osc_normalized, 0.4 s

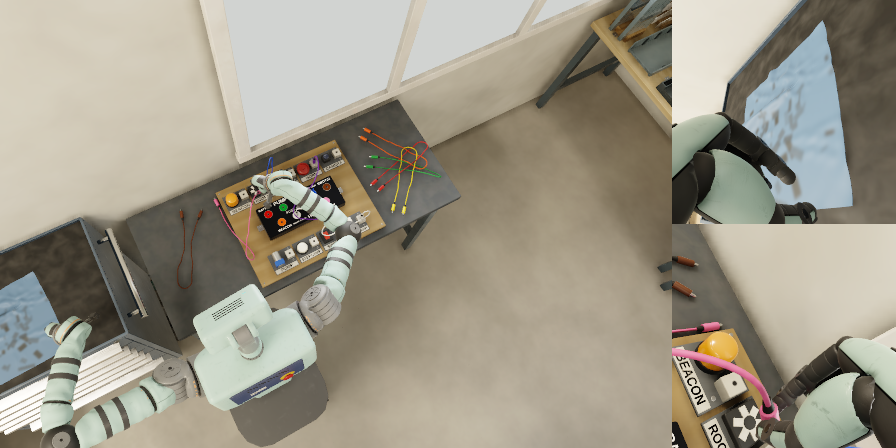R 569 -261 975, -2 2 -100, 92 39 -1, 1, tips 13 30 104, 14 49 106, 5 38 53. L 360 500 1062, -16 20 -97, -77 -64 0, 10, tips 13 -24 104, 13 -56 105, 5 -36 62. Base. Camera -149 -45 2694, 26 -22 -94, -48 -88 7

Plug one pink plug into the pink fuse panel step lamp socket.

[-0.261, -0.562, -0.004, 0.449, 0.181, -0.124, 1.00, 0.000, 0.000, 0.000, 0.000, 0.000, 0.000, 0.000, 0.000, 0.000, -0.001, -0.002, 0.001, 0.000, 0.000, 0.000, 0.75, 0.000, 0.000, 0.000, 0.000, 0.000, 0.000, 0.000, 0.000, 0.000, 0.000, 0.000, 0.000]
